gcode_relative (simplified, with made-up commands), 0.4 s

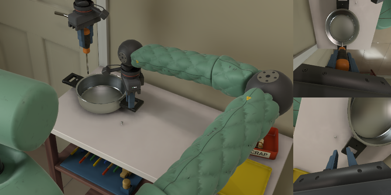R 715 118 88, 0 0 -100, 70 71 0, 27. L 749 335 249, 0 1 -100, -98 19 0, 28. Base. Camera -202 -455 972, 68 38 -62, 51 -86 4

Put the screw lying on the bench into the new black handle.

T1 G91 G1 X-24.8 Y6.5 Z-0.6 A-0.2 B-0.1 C-28.1 S26.6
T2 G91 G1 X0.0 Y0.0 Z0.0 A0.0 B0.0 C0.0 S0.0
